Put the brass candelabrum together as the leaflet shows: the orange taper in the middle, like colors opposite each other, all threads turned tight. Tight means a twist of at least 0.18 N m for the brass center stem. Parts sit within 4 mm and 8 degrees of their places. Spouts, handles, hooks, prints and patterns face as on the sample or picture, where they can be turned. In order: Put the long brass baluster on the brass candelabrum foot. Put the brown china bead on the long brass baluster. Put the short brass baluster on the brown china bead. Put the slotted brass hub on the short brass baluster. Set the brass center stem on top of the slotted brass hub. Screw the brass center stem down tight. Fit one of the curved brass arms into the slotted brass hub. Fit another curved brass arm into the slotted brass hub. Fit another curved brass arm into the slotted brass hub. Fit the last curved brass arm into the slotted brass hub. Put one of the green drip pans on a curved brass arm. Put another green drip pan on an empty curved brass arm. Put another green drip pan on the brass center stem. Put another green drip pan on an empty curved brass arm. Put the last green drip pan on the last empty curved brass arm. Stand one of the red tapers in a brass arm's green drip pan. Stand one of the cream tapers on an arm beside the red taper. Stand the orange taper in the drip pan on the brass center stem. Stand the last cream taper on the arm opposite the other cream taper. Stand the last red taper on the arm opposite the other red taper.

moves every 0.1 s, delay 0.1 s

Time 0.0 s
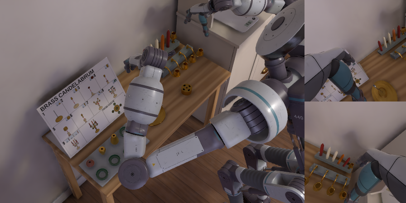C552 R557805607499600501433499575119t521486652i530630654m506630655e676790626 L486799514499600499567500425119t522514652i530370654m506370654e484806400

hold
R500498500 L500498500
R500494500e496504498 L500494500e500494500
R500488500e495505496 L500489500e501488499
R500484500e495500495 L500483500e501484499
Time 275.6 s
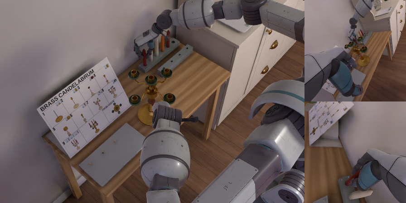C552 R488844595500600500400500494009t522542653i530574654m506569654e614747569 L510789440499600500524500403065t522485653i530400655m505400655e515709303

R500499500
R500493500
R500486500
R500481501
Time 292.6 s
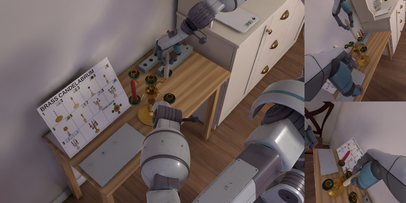C552 R516769509496600501400496494008t522544653i530573654m506572655e633687580 L510789440499600500524500403065t522485653i530400655m505400655e515709303

R508522464500499500500e478515495
R504524480e485517497
R502523493e492516499
R501514498t500511496i500493497m500494497e497510500
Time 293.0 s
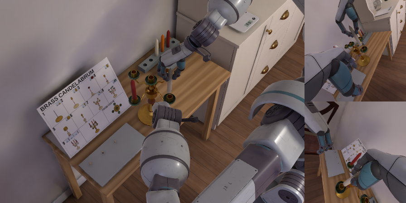C552 R519776496496600502400496494008t522544653i530573654m506572655e624692578 L510789439499600500524500403065t522485653i530400655m505400655e515709303

Rt500509497i500495498e499503500
R500500500
Rm500495498
hold
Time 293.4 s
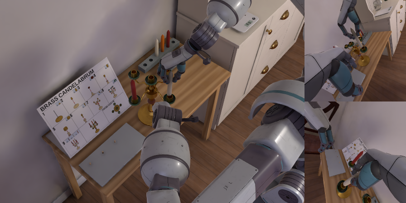C552 R519780495496600501400496493008t522544653i530573654m506571655e623695578 L510789440499600500523500403065t522485653i530400655m505400655e515709303

R500501500
R501504499501500500500
R502505499502500500500
R502505498502500500500
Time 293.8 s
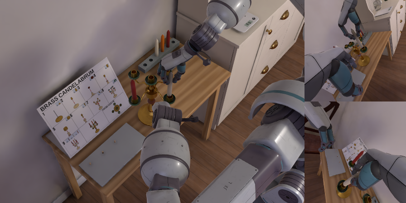C552 R519781495496600502400496493008t522544653i530573654m505571655e623695578 L510789440499600500524500403065t522485653i530400655m505400655e515709303

R501505498502500500500
R500506499
R500506500
R500506500
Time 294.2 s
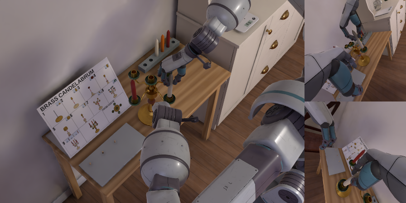C552 R520783495496600505400496493008t522544653i530573654m505571655e621696578 L510789440499600500524500403065t522485653i530400655m505400655e515709303

R500505500
R500505500
R500507500t499511497i499494498
R500507501t500512497i499493498m501494498e498502499
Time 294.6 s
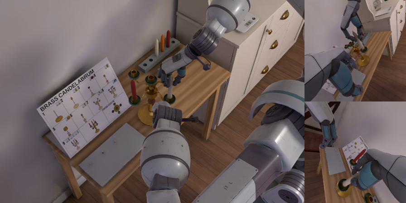C552 R520785495496600504400496493008t522544653i530573654m505571655e621698578 L510789440499600500524500403065t522485653i530400655m505400655e515709303

R500508501t500513496i499492498e498502500
R500508501m501494497e499504500
R500509500m501493497
R499508501i500492497
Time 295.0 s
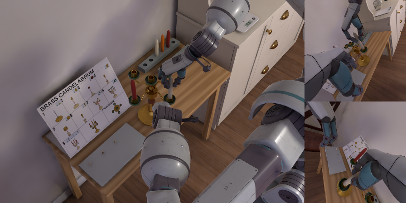C552 R520787495496600504400496493008t522544653i530573654m505571655e621699578 L510789440499600500524500403065t522485653i530400655m505400655e515709303

R500509501
R500509501
R500509501
R499509500
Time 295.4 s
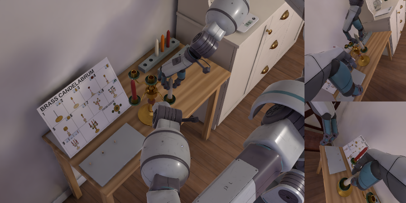C552 R520789495496600505400496493008t522544653i530573654m506571655e620701578 L510789440499600500524500403065t522485653i530400655m505400655e515709303

R499508500
R500500501
R500501501t501514496m500495498
hold
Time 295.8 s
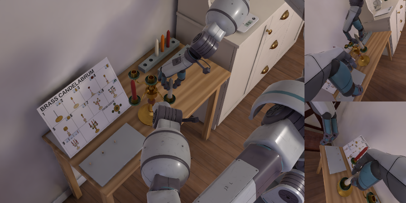C552 R520790495496600505400496493008t522544653i530572654m506571654e620701578 L510790439499600500524500403065t522485653i530400655m505400655e515709303

hold
hold
hold
R500500500
hold
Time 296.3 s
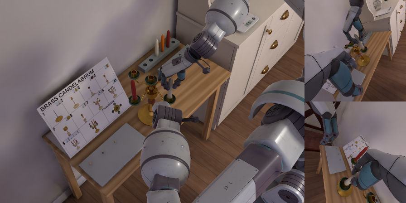C552 R520790495496600505400496493008t522544653i530573654m505571654e620701578 L510789440499600500524500403065t522485653i530400655m505400655e515709303

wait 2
Rt501513496i499493498
Rt500506498i500497499m500498499
Rt500499500i500500499m500501500
Ri500501500
Rt500499500m500501500
Ri500501500m500501500
Rt500498500i500502500m500502500
Rt500494500i500506500m500507500
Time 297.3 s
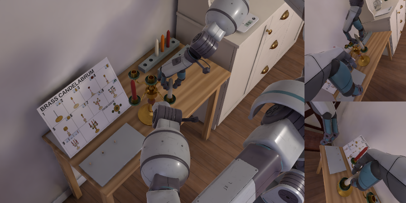C552 R520790495496600505400496493012t522542653i531575654m505573655e620701578 L510789440499600500524500403065t522485653i530400655m505400655e515709303

Rt500490500i500511500m501510499
Rt500493500i499508501m501509500
Ri499504501m501504500
Ri500499500
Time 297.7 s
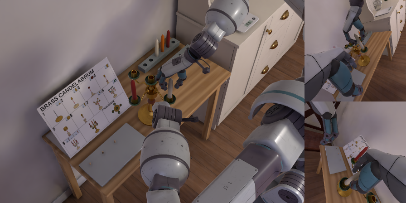C552 R520790495496600504400496493030t522533653i530585654m506583654e620701578 L510789440499600500524500403065t522485653i530400655m505400655e515709303

Ri500498500
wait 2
R500491500t500497500i500502500m500503500
R501480500i500503500
R501468499e504476499
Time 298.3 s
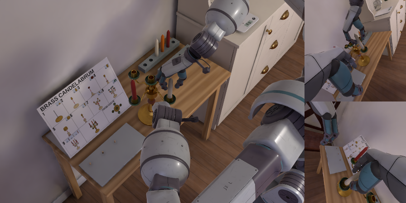C552 R520788495496600504400496493031t522532653i530583655m506583654e621701578 L510789440499600500524500403065t522485653i530400655m505400655e515709303

R502462499e506471498
R501467503e509476499
R500479511500501500500
R499494526500504500500
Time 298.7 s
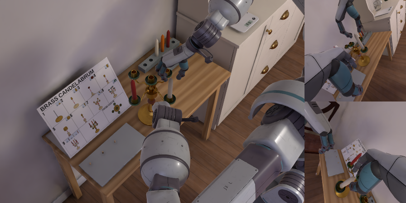C552 R520774495496600505400496493036t521530653i530586655m506586654e624690578 L510789440499600500524500403065t522485653i530400655m505400655e515709303

R497503541500507500500
R497509549499509499500e523505510
R497512551499510499500e521506508
R496512550500511500500e520509508
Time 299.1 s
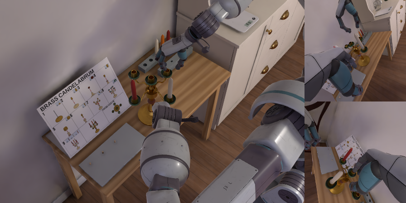C552 R519774511497600504400497503036t521530653i530586655m506586654e632691581 L510789440499600500524500403065t522485653i530400655m505400655e515709303

R496513550500512500500e518509506
R497517549500512500500e515511505
R496516549500512500500e512510505
R497517549500513500500e510511504
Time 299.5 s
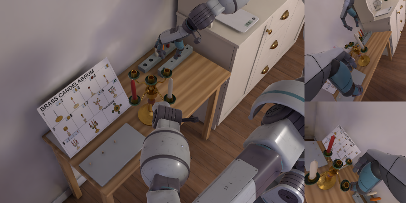C552 R518780533498600504402497520036t521530653i530586655m506586654e640695584 L510789440499600500524500403065t522485653i530400655m505400655e515709303

R497518550500513500500e508512503
R496515550500513500500e506510502
R497518549500514500500e503512502
R496519548500514500500e501512502
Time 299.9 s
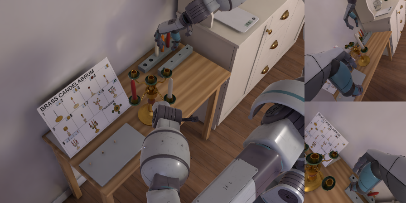C552 R517787555499600503408498539036t521530653i530586655m506586654e644699585 L510789440499600500524500403065t522485653i530400655m505400655e515709303

R496518548500513500500e500511501
R496519548500513500500e498512500
R496519548500513500500e496512500
R497520547500513500500e494513499
